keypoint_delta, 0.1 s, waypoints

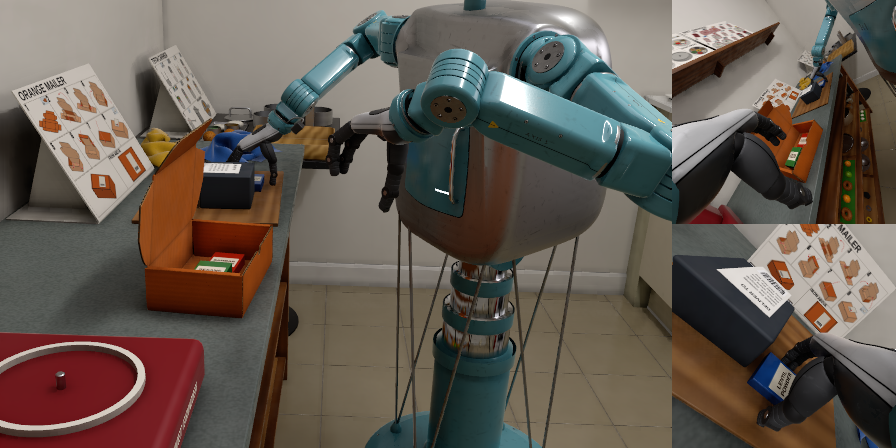R -178 488 1674, -1 100 0, -100 -1 1, 74, tips 15 2 124, 21 91 126, 4 91 125. L 47 282 964, -20 95 23, 63 31 -72, 80, tips 15 0 124, 21 -95 125, 4 -94 125. Base. Camera 1317, 1 33 94, 100 -4 0

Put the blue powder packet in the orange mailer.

R500500501495499497505499500t500503500i500497500m500496500 L501500500498501500498499500t500500500i500501500m500500500 B500500500
